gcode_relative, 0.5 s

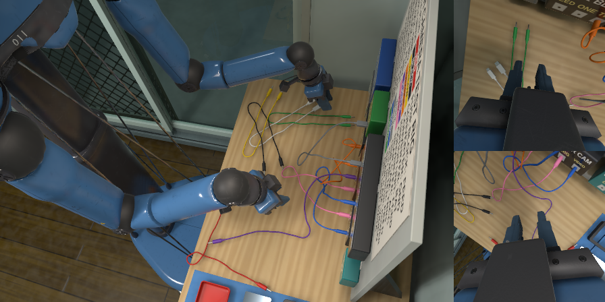R 485 -44 245, 33 35 -88, 72 -70 0, 28. L 546 328 143, 37 3 -93, 10 -100 1, 25. Base. Camera 599 -380 1156, -27 41 -87, 95 28 -16

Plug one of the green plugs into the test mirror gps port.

T2 G91 G1 X47.4 Y14.7 Z-76.0 A-0.1 B1.9 C1.7 S24.8
